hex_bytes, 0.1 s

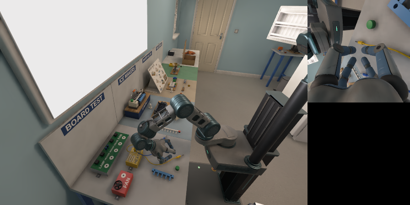R 120 754 549, 72 65 24, -67 54 52, 28, tips 0 -24 157, 24 0 157, 0 23 157, -24 0 157. Base. Camera 824, 1 57 82, 100 -2 0

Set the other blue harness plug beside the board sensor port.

80080380B80A7FF807D34800800800800800800800800800800800800800800800
